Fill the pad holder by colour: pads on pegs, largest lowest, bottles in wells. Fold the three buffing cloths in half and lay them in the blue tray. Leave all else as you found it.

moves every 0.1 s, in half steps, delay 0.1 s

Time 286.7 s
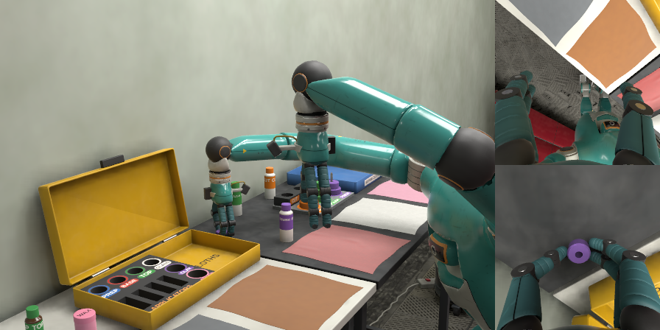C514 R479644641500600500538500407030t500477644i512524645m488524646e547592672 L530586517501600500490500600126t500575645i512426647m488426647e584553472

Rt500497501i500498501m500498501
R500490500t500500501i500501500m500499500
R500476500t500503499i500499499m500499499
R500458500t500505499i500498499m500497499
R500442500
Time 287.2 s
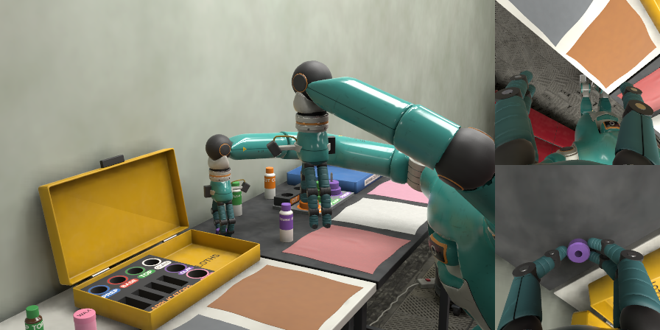C514 R479641641500600500538500407028t500477645i512523646m488522646e547591672 L530586517501600500490500600126t500575645i512426647m488426647e584553472

R509430509i500498500
R521422520m500497499
R538428532i500498500m500496499
R554446545t500503500
R563464556i500498500
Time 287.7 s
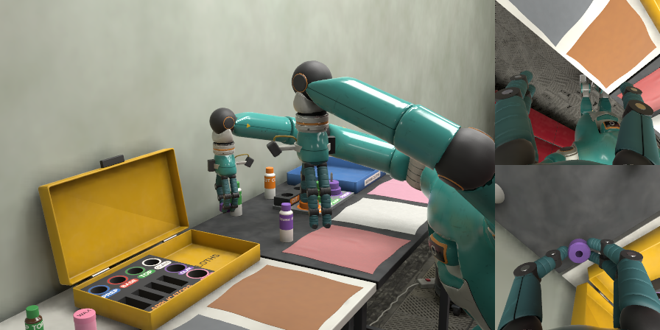C514 R484623645500600500538500407026t500479645i512522646m488522646e549583675 L530586517501600500490500600126t500575645i512426647m488426647e584553472

R568478561t500504499i500497500e560488573
R570484562t500505498m500496499e561486566
R571488563i500497499
R570490562i500496499m500495499
R569490564t500504499
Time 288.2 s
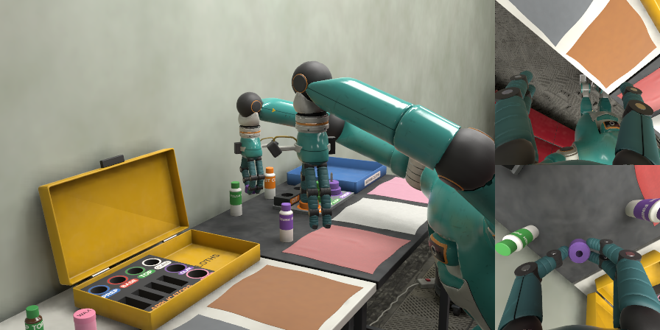C514 R502617661499600500538501407024t500480645i512521646m488521646e565580694 L530587517501600500490500600126t500575645i512426647m488426647e584554472

R568492565499504497500
R567496567499508497500
R567498567501510498500
R566500569500512500500i500498500m500497500
R566500569500510500500t500503500m500498500
